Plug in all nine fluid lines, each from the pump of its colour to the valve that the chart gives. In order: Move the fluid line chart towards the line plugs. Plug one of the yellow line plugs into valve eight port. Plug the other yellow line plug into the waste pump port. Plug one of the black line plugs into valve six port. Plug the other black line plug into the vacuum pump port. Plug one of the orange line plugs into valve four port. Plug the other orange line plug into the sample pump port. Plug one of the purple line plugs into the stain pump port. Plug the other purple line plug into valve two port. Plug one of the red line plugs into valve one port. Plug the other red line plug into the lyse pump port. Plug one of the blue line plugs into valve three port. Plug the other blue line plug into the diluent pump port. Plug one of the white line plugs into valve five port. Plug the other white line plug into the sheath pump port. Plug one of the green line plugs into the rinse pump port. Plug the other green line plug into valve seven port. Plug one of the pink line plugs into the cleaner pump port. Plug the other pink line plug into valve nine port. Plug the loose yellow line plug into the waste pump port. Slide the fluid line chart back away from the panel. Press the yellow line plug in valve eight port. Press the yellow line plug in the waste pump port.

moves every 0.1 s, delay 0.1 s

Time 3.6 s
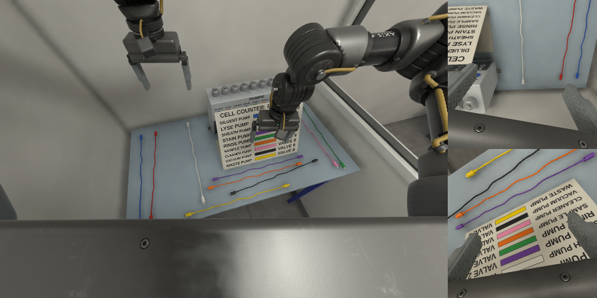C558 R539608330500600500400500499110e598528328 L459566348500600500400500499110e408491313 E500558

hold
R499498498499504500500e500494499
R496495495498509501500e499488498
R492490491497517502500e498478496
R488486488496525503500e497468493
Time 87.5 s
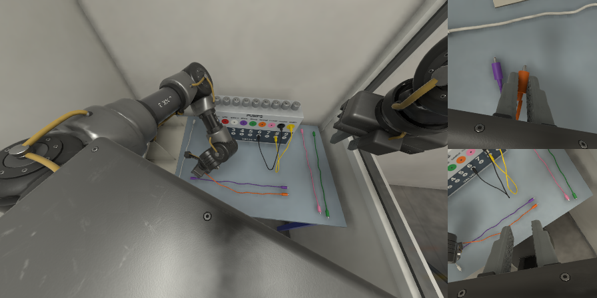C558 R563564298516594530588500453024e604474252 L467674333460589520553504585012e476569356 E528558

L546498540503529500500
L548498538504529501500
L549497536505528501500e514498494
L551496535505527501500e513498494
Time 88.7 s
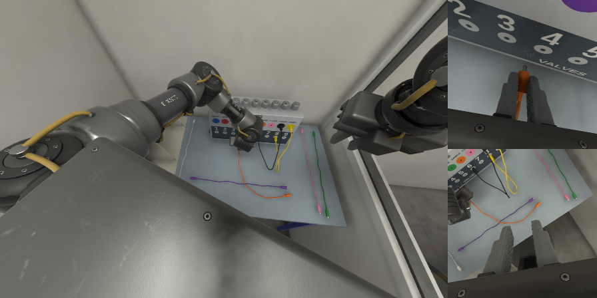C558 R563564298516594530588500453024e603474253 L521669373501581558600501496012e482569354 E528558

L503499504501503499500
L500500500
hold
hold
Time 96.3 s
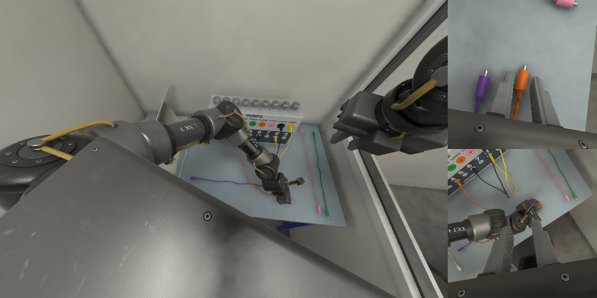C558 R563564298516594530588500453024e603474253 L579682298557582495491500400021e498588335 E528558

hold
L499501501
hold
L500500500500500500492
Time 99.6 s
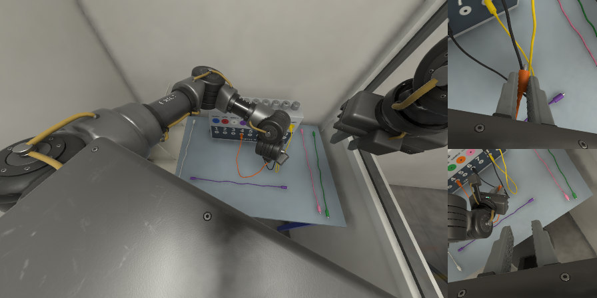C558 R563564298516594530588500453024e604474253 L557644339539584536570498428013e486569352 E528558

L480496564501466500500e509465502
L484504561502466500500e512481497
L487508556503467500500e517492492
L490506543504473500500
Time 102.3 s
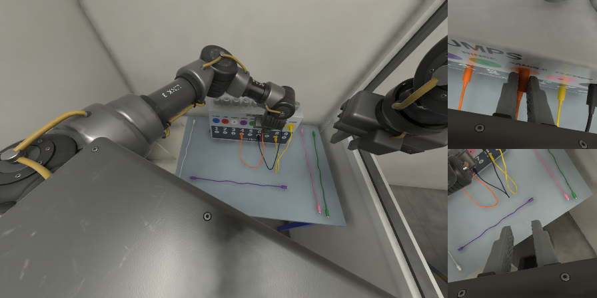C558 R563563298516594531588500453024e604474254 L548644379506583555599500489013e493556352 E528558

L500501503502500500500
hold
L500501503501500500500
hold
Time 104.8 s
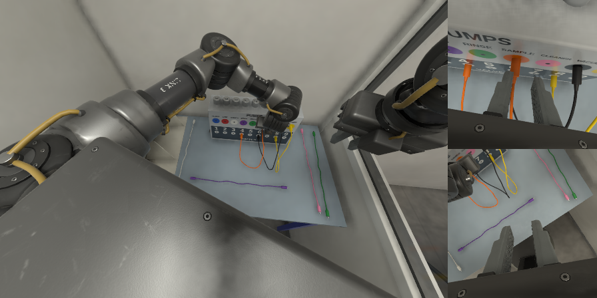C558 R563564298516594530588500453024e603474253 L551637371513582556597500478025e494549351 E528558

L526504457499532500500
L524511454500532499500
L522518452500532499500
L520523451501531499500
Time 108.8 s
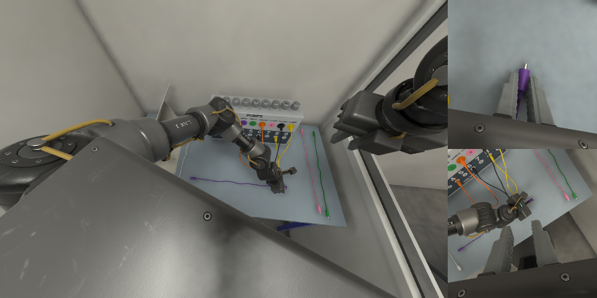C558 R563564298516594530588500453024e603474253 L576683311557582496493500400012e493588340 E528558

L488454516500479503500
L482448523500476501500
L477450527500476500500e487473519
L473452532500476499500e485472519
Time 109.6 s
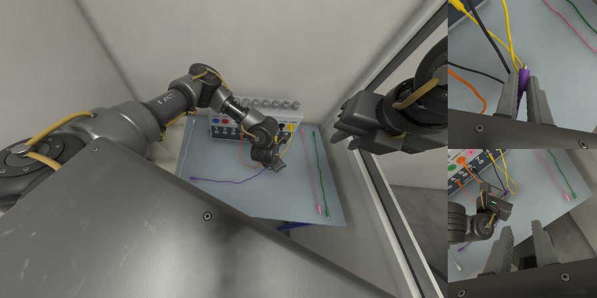C558 R563564298516594530588500453024e603474252 L559648332549583527550499413012e483569353 E528558

L463476545500475501500
L461482546500473501500e489475510
L459488547499472501500e492467507
L458496548499470502500e498465505
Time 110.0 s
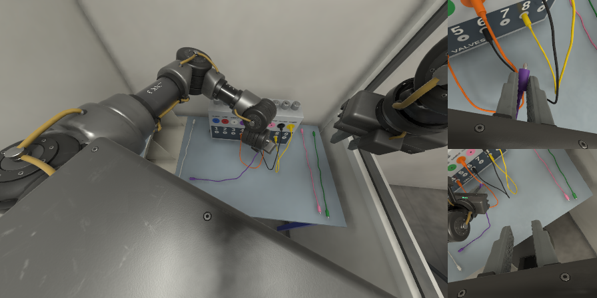C558 R563564298516594531588500453024e604474252 L545639349538583542576498435012e476560358 E528558

L458503548500469501500e498475503
L461510546501469501500e502485500
L467514542502471500500e504496498
L476513534502477501500
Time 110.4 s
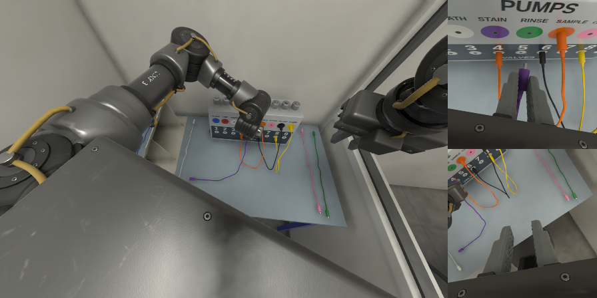C558 R563563298516594531588500453024e603474252 L529641367517583553596499471012e475550360 E528558

L484509523502484501500
L492504512502492500500
L497502504501497500500
hold
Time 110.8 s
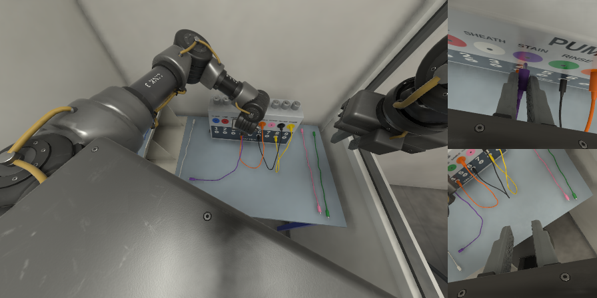C558 R563563298516594530588500453024e603474252 L523644375506582557599499490012e476551359 E528558

hold
hold
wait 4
L501499501
L501499503
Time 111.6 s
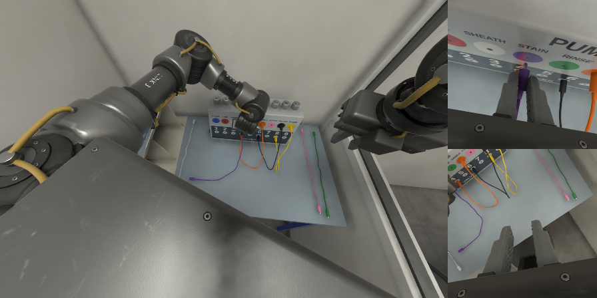C558 R563563298516594530588500453024e603474252 L524644376506582557599500490012e476551359 E528558

L501499505
L501500505
L501500506
L501500506
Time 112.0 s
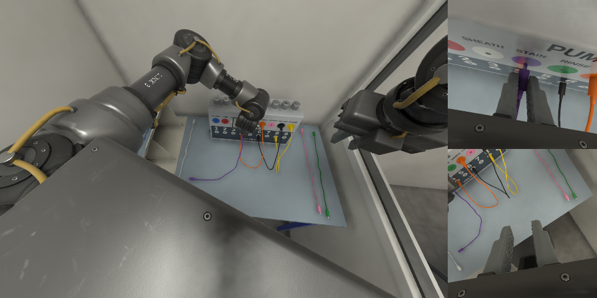C558 R563563298516594530588500453024e603474252 L524644377506582557599500490012e476551359 E528558

L501500507
L501500508
L501500510
L501500511
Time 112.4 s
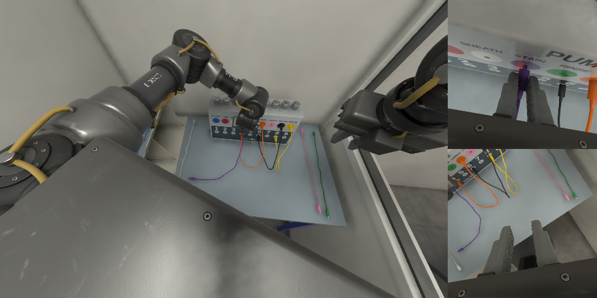C558 R563563298516594531588500453024e604474253 L524644379506582556599500490012e475551360 E528558

L501500512
L501500514
L501500513
L501500514
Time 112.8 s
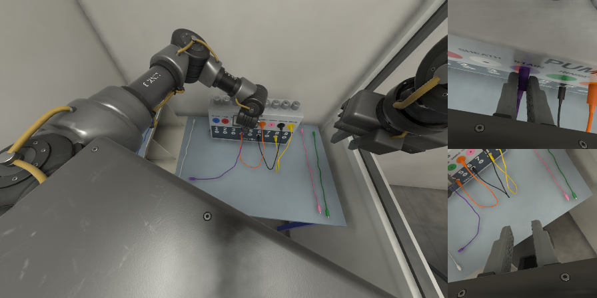C558 R563563298516594531588500453024e604474253 L524644380506583556599500489012e474551361 E528558

L500502502500500500500
L500501503502500500500
hold
hold
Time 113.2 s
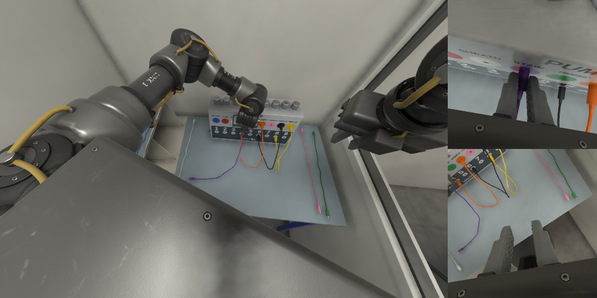C558 R563563298516594531588500453024e603474253 L524644380506583556599500489012e474551360 E528558

L501501503
hold
hold
L500500502501500499500
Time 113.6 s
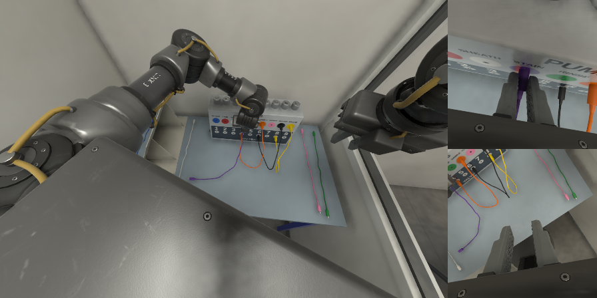C558 R563563298516594531588500453024e604474253 L524644380506583556599500489012e474551360 E528558

L500500499
L500500498
hold
hold
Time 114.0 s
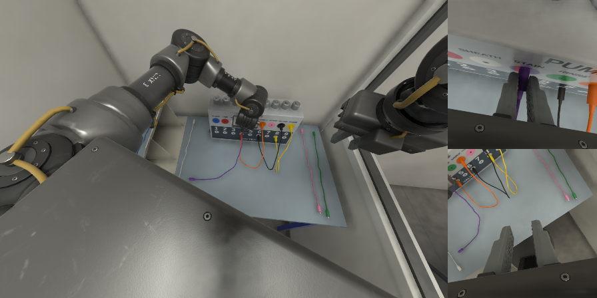C558 R563563298516594530588500453024e603474252 L524644379506582557599500490012e474551360 E528558

L500500498500500500513
hold
hold
hold
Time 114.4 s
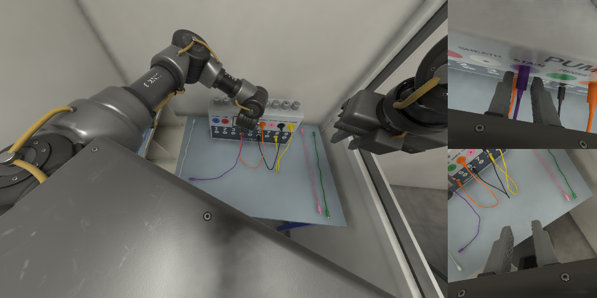C558 R563563298516594530588500453024e603474252 L524644379506582557599500490025e475551360 E528558

hold
L499496497
L498489492e504488499
L493482487499496500500e509477498
L484479485496490499500e510465497
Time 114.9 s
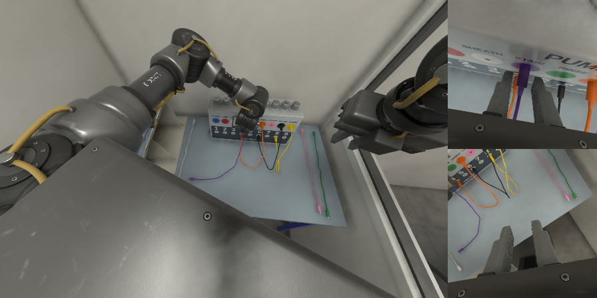C558 R563563298516594530588500453024e604474252 L524642378506582557599499490025e475550359 E528558

L472485480493483499500e508464496
L461496475491476499500e504474497
L455509469491471499500e505487497
L454518467492469499500e505500498
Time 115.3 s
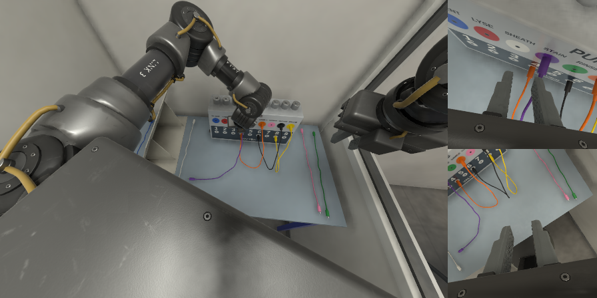C558 R563563298516594531588500453024e603474253 L514637371497586551600498509025e477538359 E528558

L456524466494469499500e503512500
L458529465495468500500e501522501
Re500501501 L459533464497469501500e507523498
L460535463498468501511e508527497
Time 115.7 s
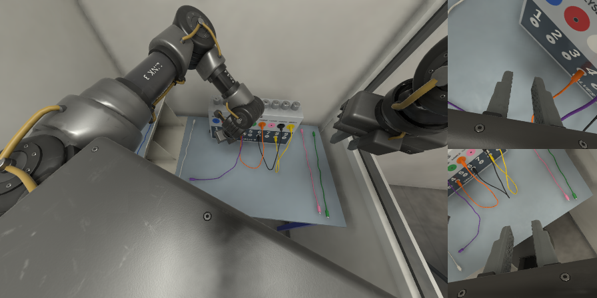C558 R563564298516594531588500453024e603474253 L497646357480590539587498549025e479541358 E528558

L461534464500469502500e506531497
L461535463500469503500
L461535462501469504500
L461534462502469505500
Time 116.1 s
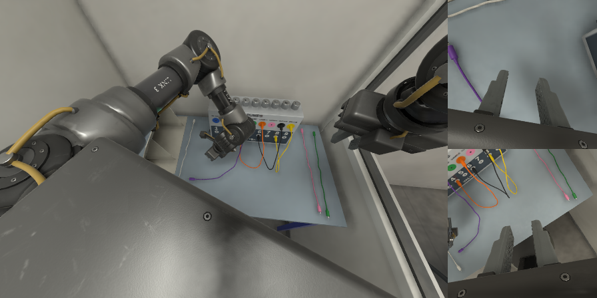C558 R563563298516594530588500453024e603474252 L481659343464590526559501581036e481553357 E528558

L462534462503470508500
L464532464504471510500
L470527469504476509500
L478518478503483508500
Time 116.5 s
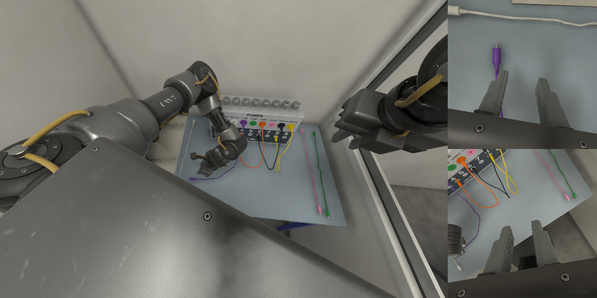C558 R563563298516594530588500453024e604474252 L467672328448585511521501598036e479571355 E528558

L488509488502491505500
hold
L499501499
hold
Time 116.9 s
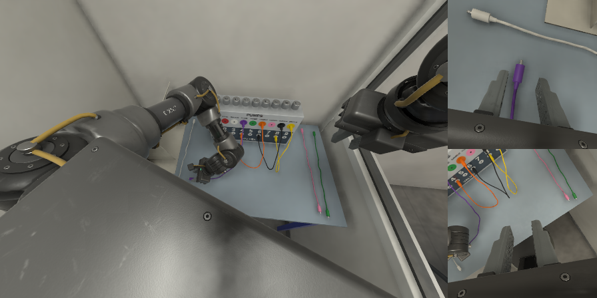C558 R563563298516594530588500453024e604474252 L461677322440580505505498600036e478578352 E528558

hold
L495505500499501500485
L491510499
L490512498499501501500e497508497
L493511498499501500500e499506497
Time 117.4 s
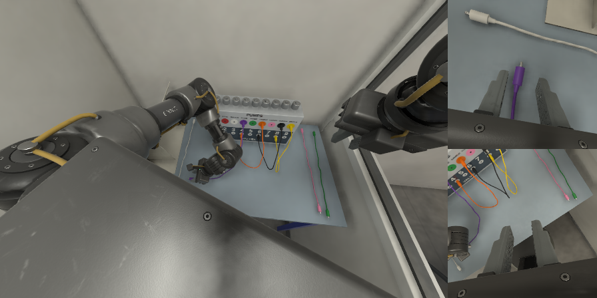C558 R563563298516594530588500453024e603474252 L459679322440580504506499600035e476580352 E528558

L497508500
L499506499
L500503500
hold
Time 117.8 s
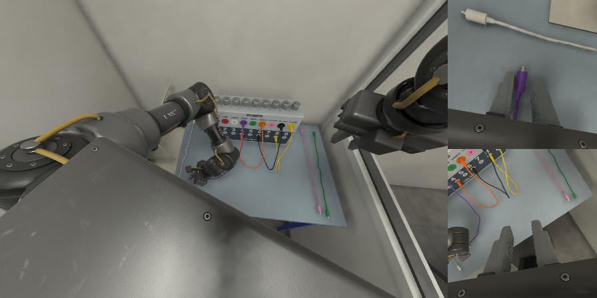C558 R563563298516594530588500453024e604474252 L457683322440580504507500600021e476582351 E528558

L500500500
L500500499500500500492
hold
L500500500
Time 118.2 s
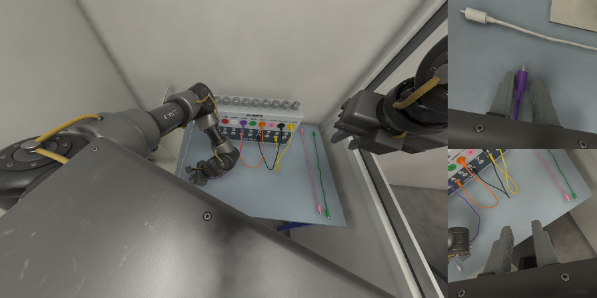C558 R563563298516594530588500453024e604474252 L457683322440580504507500600019e476583351 E528558

hold
hold
L500501500
L500503500
L500505500
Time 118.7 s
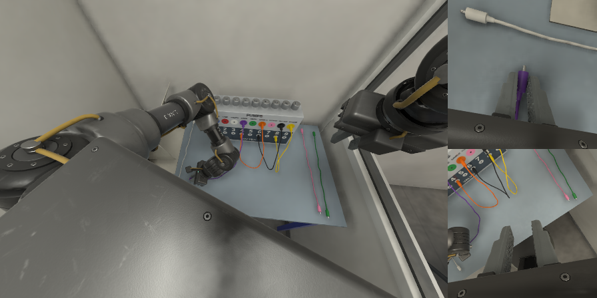C558 R563563298516594530588500453024e604474252 L457683322440580504507500600014e476583351 E528558

L500505500
hold
L500502500500500500493
L500502500500500500493
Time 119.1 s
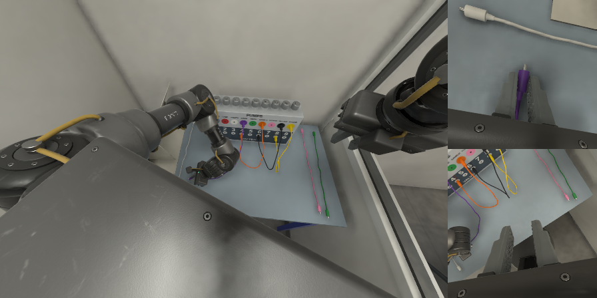C558 R563563298516594531588500453024e604474253 L457685322440580504507500600014e476584351 E528558

L500502500500500500493
hold
hold
hold
L501494502499505497500
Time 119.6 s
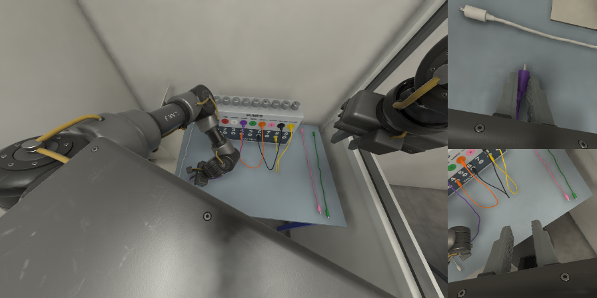C558 R563563298516594530588500453024e604474253 L457684322440580504507500600013e477584351 E528558

L503486506497512494500
L508477518496520492500
L514476529495525492500
L520479540496529493500
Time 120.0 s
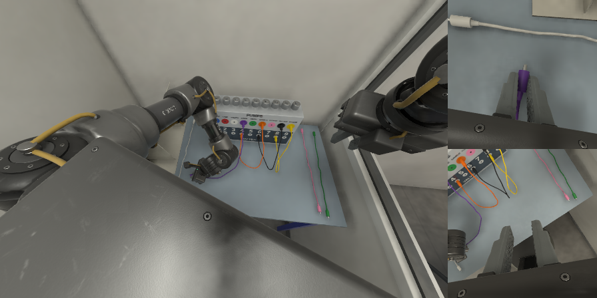C558 R563563298516594530588500453024e604474252 L459679326448585512526503597013e476578353 E528558

L524486546498531495500e501470509
L528492548500531497500e505478504
L530495548501531498500e497488504
L532496546502531500500e497492503
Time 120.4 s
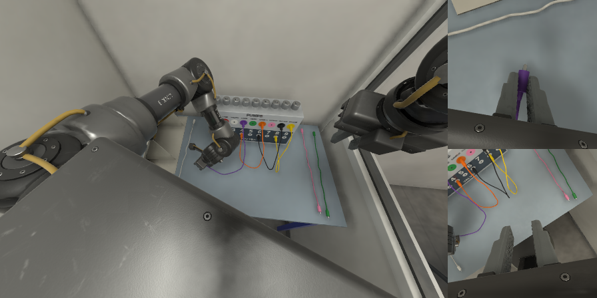C558 R563563298516594530588500453024e604474252 L469673344461588528563503578013e475567357 E528558

L532496543503531500500e495497502
L533496539504531501500e496498502
L534495537504531501500e490501503
L534494533504530501500e485502504
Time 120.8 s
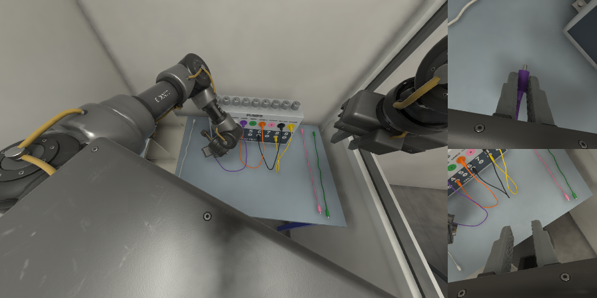C558 R563563298516594530588500453024e604474252 L482672360476586544589502545013e474565358 E528558

L533493531505529500500e478504505
L530494528506527499500e473505506
L527494526506525499500e470504507
L521494522505521499500e470504505
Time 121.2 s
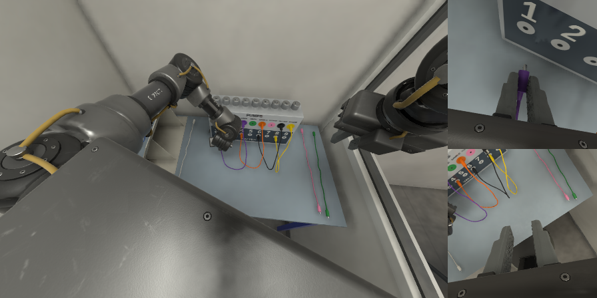C558 R563563298516594531588500453024e604474252 L494669372494583556600501509013e466566360 E528558

L516495517504516499500e474503504
L509497509503510499500e481502503
Le492501501
hold
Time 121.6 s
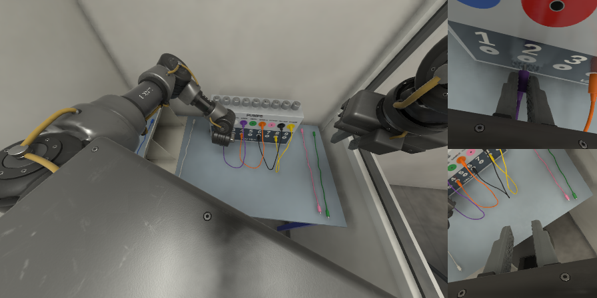C558 R563563298516594530588500453024e604474252 L500668378506580560599500490013e458567361 E528558

hold
L500500500
L500500501
L500500503e495503500
L500500504e493504500
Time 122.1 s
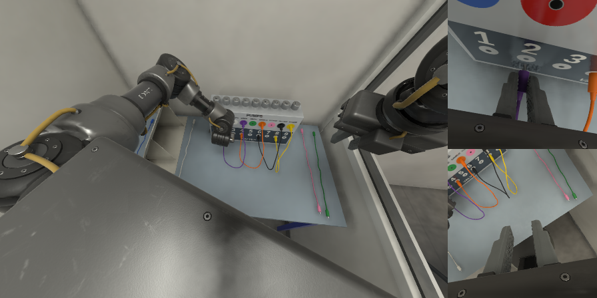C558 R563563298516594530588500453024e604474252 L500668378506580560599500489013e457567362 E528558

L500501505e491505500
L500500506e493503500
L500500506
L501500506
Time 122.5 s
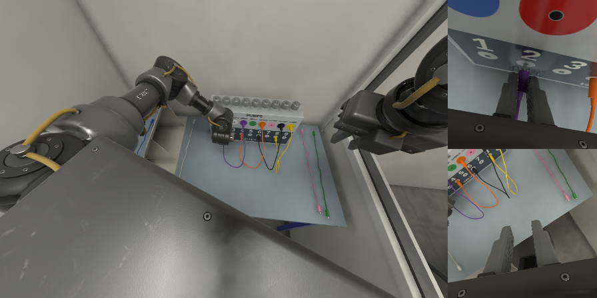C558 R563563298516594531588500453024e604474252 L500668380506580560599500490013e454568362 E528558

L501500507
L501500509
L501500510
L501500511
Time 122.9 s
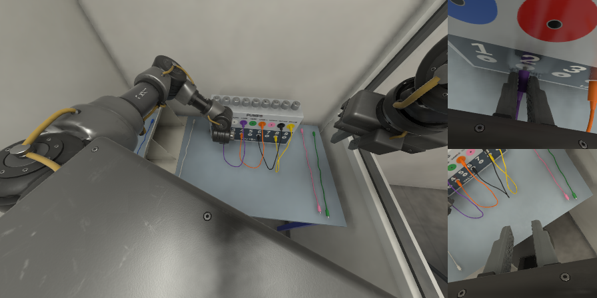C558 R563563298516594531588500453024e604474253 L500668382506580559599500489013e453568362 E528558

L501500513
L501500515
L500501502500500500500
hold
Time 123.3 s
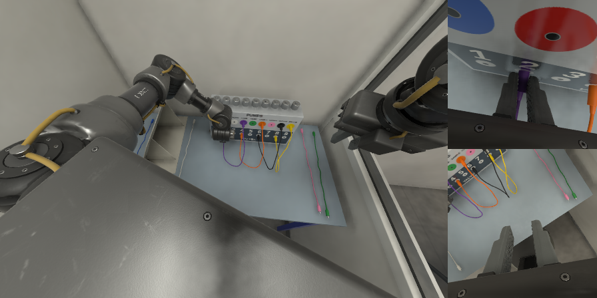C558 R563563298516594531588500453024e604474253 L500668383506581558599500489013e453567363 E528558

hold
hold
hold
hold
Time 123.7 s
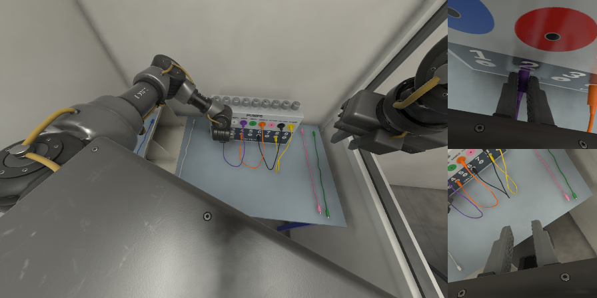C558 R563563298516594531588500453024e604474253 L500668383506581559599500489013e453568362 E528558

L500500502501500499500
L500500500
L500500498
L500500497501500500500
